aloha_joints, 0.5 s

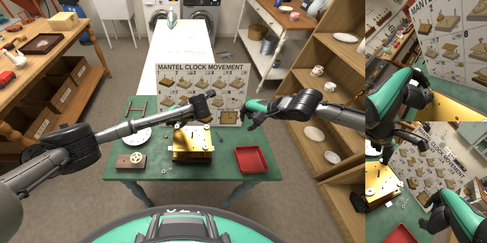R joints 47 76 -68 121 50 -46 36, 430 -241 1034, 1 1 -100, 94 34 1, 17, tips 15 24 124, 15 69 125, 6 44 74, -9 40 66, -22 39 59. L joints 52 10 -77 83 18 -106 113, 471 22 970, 1 1 -100, -64 -77 -1, 17, tips 21 -33 123, 23 -66 124, 8 -65 129, -10 -42 56, -22 -41 51. Torso joints 437. Base. Head 0 52. Camera 79 -1 1490, 62 0 -79, 0 -100 0
[0.903, 0.183, -1.342, 1.445, 0.308, -1.852, 1.980, 0.18, 0.021, -0.033, 0.123, 0.023, -0.066, 0.124, 0.008, -0.065, 0.129, -0.010, -0.042, 0.056, -0.022, -0.041, 0.051, 0.821, 1.328, -1.182, 2.120, 0.872, -0.796, 0.626, 0.18, 0.015, 0.024, 0.124, 0.015, 0.069, 0.125, 0.006, 0.044, 0.074, -0.009, 0.040, 0.066, -0.022, 0.039, 0.059, 0.437, 0.000, 0.000, 0.000, 0.002, 0.899]

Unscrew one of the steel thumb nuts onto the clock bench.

[0.903, 0.193, -1.334, 1.475, 0.318, -1.879, 1.979, 0.00, 0.016, -0.042, 0.120, 0.023, -0.066, 0.124, 0.006, -0.047, 0.122, -0.010, -0.043, 0.056, -0.021, -0.041, 0.051, 0.820, 1.332, -1.181, 2.128, 0.868, -0.796, 0.632, 0.18, 0.015, 0.024, 0.124, 0.015, 0.069, 0.125, 0.006, 0.044, 0.074, -0.010, 0.040, 0.065, -0.021, 0.039, 0.059, 0.437, 0.000, 0.000, 0.000, 0.000, 0.898]
